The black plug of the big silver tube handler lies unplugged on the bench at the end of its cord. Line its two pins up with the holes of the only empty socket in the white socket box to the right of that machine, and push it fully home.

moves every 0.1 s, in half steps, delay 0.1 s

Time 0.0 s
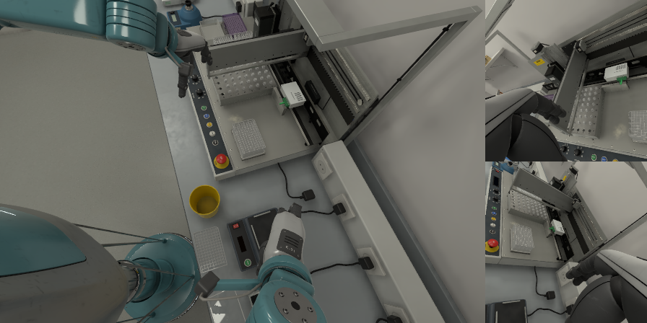C566 R522614261500600500544500590096t515488623i521606624m504606625e529518187 L478609354500600500456500410096t515512623i521394624m504394625e394555331

hold
R500514500500498500500t500506501i500494501m500494500 L488500500
R500536500500494500500t500511501i500489501m500488500 L471500498
R503560502499488502500t500508502i500494501m500495500 L450500497
R506582506499482502500t500523502i500486502m500492500 L434500496
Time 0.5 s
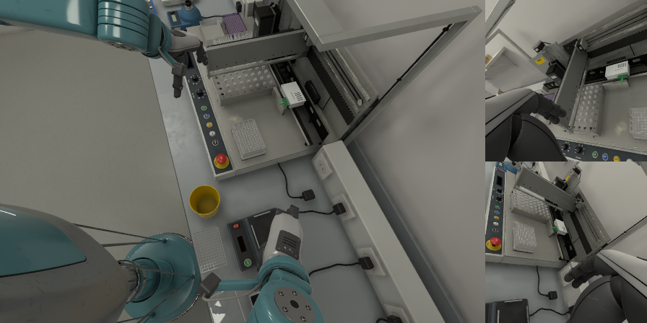C566 R522619261500600500541500591087t515496624i521597626m504598625e530522187 L474609354500600500456500410096t515512623i521394624m504394625e391555333

R510594511499480502500t500502500i500498500m500497500 L424500497
R515596514500478500500t500510501i500493501m500495500 L421500495
R523592519500476500500t501523498i499484500m500490500 L421500495
R529588525499476502500t500500499i500501500m500498500 L421500495
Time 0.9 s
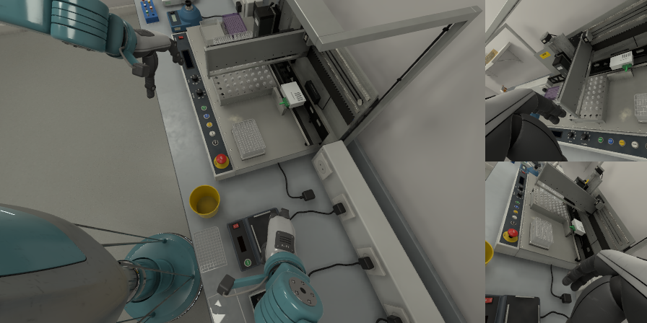C566 R525639264499600499527501596070t515506626i521590627m504593625e534542186 L458609353500600500456501410096t515512623i521394624m504394625e376555339

R536582533499476502500t501510499i500494500m500495500 L419500496
R543576541500474500500t500480499i501512498m500506500 L419502496
R549566550500472500500 L421502497
R557556555500472500500 L422502496
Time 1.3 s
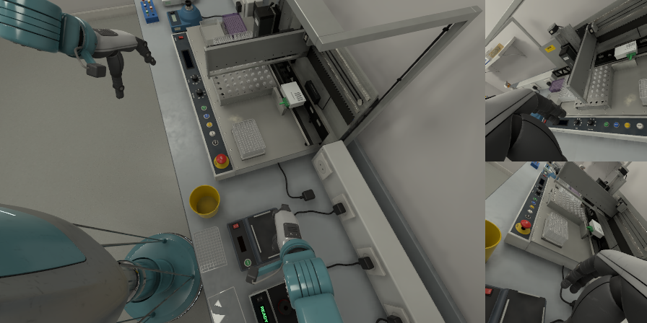C566 R532656271497600498509502600065t516509626i521588626m504591626e531566186 L442609352501600500456501410096t515512623i521394624m504394625e360554342

R564546560500472500500 L422500496
R567536562499474502500 L422500496
R569526563499476502500 L421500495
R569518563500478500500 L421502495
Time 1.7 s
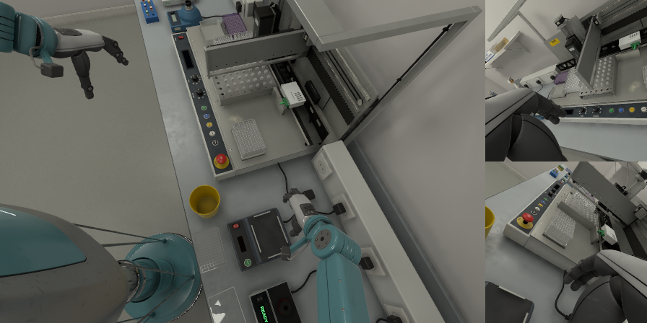C566 R546665284496600497490503599080t515499625i521594625m504594625e529581202 L425609351500600500456501410096t515512623i521394624m504394625e343554341

R560510555499482497500 L424502497
R547504542499486497500 L428500497
R532502525498492499500 L441498496
L457500496
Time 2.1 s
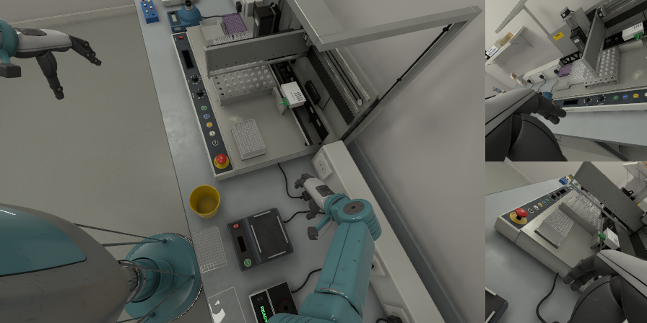C566 R557667295496600497478502597080t515499625i521594625m504594625e525588224 L409609350500600500456500410096t515512623i521394624m504394625e327553337

L475500498
hold
hold
hold
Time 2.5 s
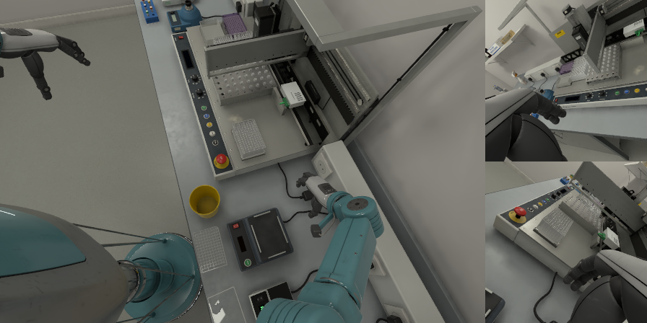C566 R558667295496600496477503597080t515499625i521594625m504594625e524588228 L405609349500600500456500410096t515512623i521394624m504394625e321552334

hold
L500502500
L500504500
Re504504493 L500506500e498514499
L500510500e498518499
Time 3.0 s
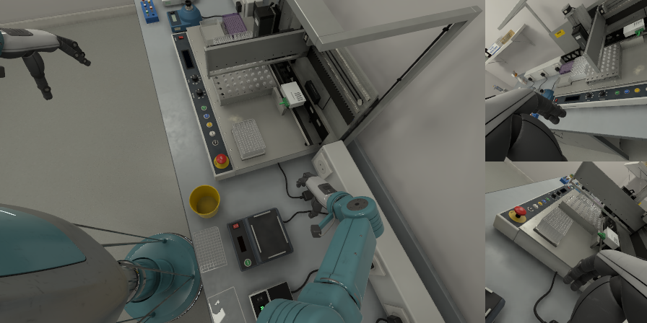C566 R558667295496600496478503597080t515499625i521594625m504594625e524588228 L405610350500600500456500410096t515512623i521394624m504394625e321552334

L500514500e498522499
R500498500e506510487 L500514500e498522499
Re507512485 L500518500e498526499
Re510512485 L500522500e500528500
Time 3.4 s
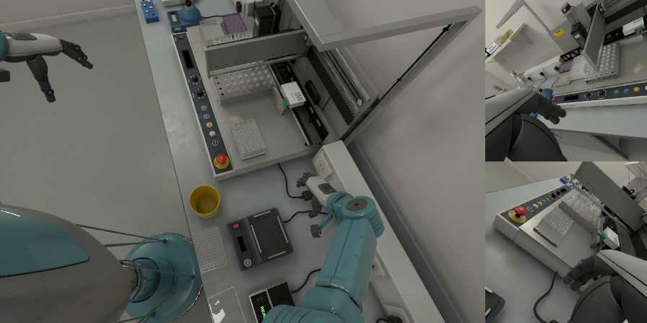C566 R558667295496600496478503597080t515499625i521594625m504594625e525589226 L405612350500600500456500410096t515512623i521394624m504394625e320557334

Re511514483 L500524500e500530500
Re511514483 L500526500e500532500
R500498500e511516483 L500530500e498534499
Re512518481 L500532500e500538500
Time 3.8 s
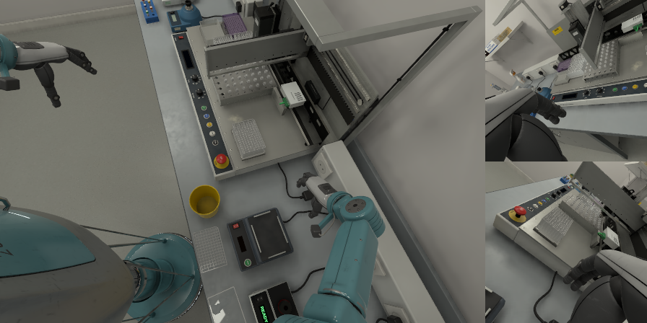C566 R558667295496600496478503597080t515499625i521594625m504594625e528592222 L405617350500600500456500410096t515512623i521394624m504394625e320563333

Re512520481 L500534500e500540500
Re512520484 L500536500e500542500
Re512520484 L500538500e500544500
Re512520484 L500540500e500546500
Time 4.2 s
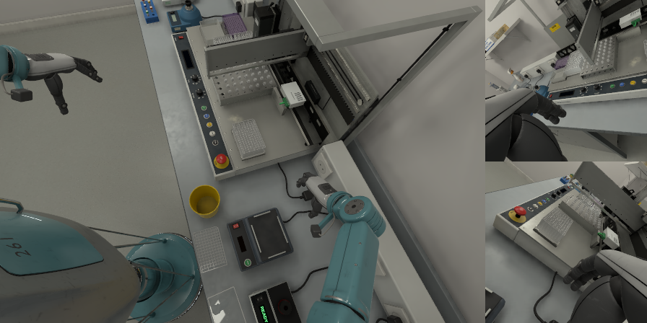C566 R558667295496600496478503597080t515499625i521594625m504594625e530596218 L405625350500600500456500410096t515512623i521394624m504394625e320571333

Re512522484 L500542500e500548500
Re511524486 L500542500e499548502
Re511524486 L500544500e499550502
R502498501e510524488 L500546500e499550502
